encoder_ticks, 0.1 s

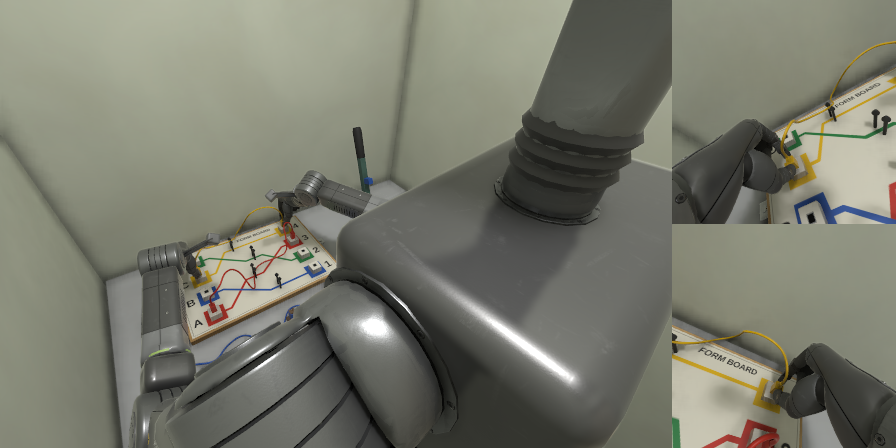R joints 41 9 -33 63 6 -55 45, 649 -125 58, 14 15 -98, 97 -22 11, 1, tips 16 36 124, 16 60 126, 7 45 63, -10 43 56, -22 42 51. L joints 32 17 -23 74 25 -51 15, 612 173 57, 13 -20 -97, -99 8 -14, 1, tips 18 -37 124, 19 -61 126, 7 -45 62, -10 -43 57, -22 -42 51. Torso joints 347. Base. Camera -55 244 674, 60 -50 -63, -63 -78 1
2511,2149,1674,2765,2114,1420,2565,1,16,36,124,16,60,126,7,45,63,-10,43,56,-22,42,51,2408,2240,1785,2890,2337,1463,2220,1,18,-37,124,19,-61,126,7,-45,62,-10,-43,57,-22,-42,51,347,0,0,2048

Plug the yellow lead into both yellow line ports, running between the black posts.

2510,2151,1674,2763,2115,1423,2564,2,16,35,124,16,60,126,7,45,63,-10,43,56,-22,42,51,2408,2240,1784,2889,2337,1464,2218,2,17,-36,124,18,-62,126,7,-45,62,-10,-43,57,-22,-42,51,347,0,0,2048
